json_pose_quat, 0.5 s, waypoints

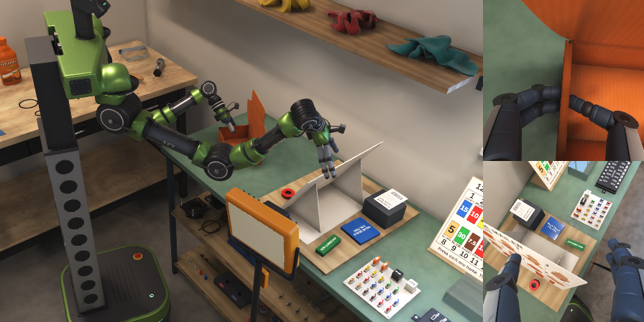R 702 -593 354, 37 -30 -88, -64 -77 0, 126, tips 0 -75 146, 12 74 147, -12 74 147. L 663 123 42, 49 -7 -87, -16 -99 -1, 5, tips 0 12 129, 12 -10 130, -12 -10 130. Base. Camera -149 -1681 1315, 35 73 -59, 92 -40 5
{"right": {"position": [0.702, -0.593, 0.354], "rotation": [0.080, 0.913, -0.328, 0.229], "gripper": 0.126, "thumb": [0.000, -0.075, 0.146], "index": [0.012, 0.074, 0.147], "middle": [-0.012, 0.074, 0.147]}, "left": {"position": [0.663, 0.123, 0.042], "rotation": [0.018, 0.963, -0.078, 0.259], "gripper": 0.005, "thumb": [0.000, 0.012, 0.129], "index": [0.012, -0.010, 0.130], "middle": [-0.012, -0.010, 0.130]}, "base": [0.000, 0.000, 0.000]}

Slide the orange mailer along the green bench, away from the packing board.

{"right": {"position": [0.693, -0.588, 0.355], "rotation": [0.101, 0.907, -0.333, 0.235], "thumb": [0.000, -0.072, 0.146], "index": [0.012, 0.072, 0.147], "middle": [-0.012, 0.072, 0.147]}, "left": {"position": [0.579, 0.154, 0.043], "rotation": [-0.019, 0.964, 0.060, 0.259], "gripper": 0.000, "thumb": [0.000, 0.006, 0.126], "index": [0.012, -0.005, 0.128], "middle": [-0.012, -0.007, 0.129]}}
